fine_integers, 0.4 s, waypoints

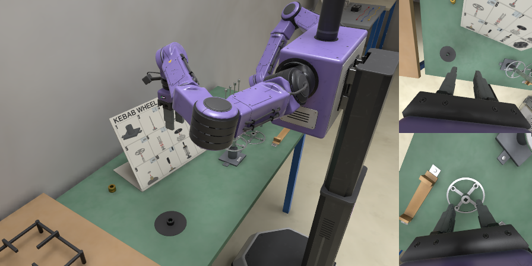R 330 -188 72, 0 0 -100, 63 77 0, 50. L 381 330 328, 1 1 -100, 0 -100 -1, 40. Base. Camera -180 1020 865, 47 -69 -55, -83 -56 0
32965,-18805,7226,10542,29578,39,4970,38096,32974,32818,-31363,-24,-83,4027,0,0,0

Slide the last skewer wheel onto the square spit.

33036,-18806,1687,10541,29580,40,4970,38103,32938,32818,-31361,-29,-71,4027,0,-1,-2
